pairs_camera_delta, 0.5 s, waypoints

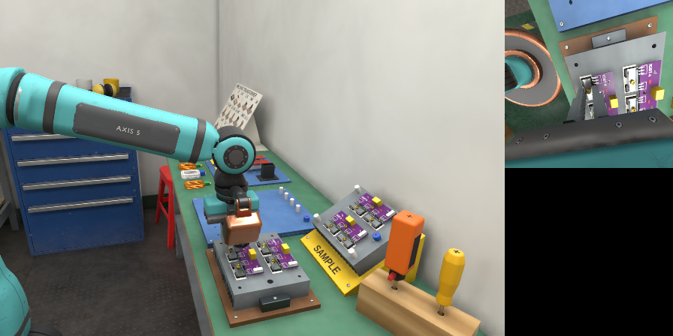R -47 172 771, -3 93 36, 95 -8 29, 14. Base. Camera 497, 3 -93 -36

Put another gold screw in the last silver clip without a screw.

position x=-6 y=-19 z=+13 rotation rx=+0.2 ry=-5.6 rz=-2.0 grip=+1 | base forward=+0 left=+0 turn_left=+0.0
